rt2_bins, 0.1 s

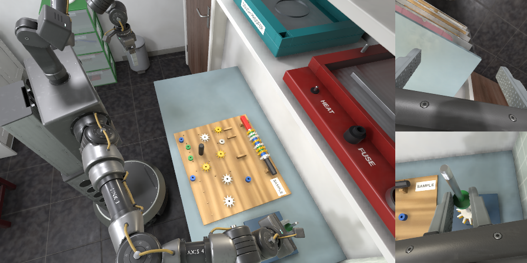R 476 -787 239, 76 -10 -65, -13 -99 0, 23. L 350 189 334, 0 0 -100, 0 100 0, 110. Base. Camera 144 -731 1017, 30 46 -83, 84 -54 1

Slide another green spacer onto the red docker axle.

0 128 128 115 128 128 128 254 128 128 128 128 128 128 0 128 128 128
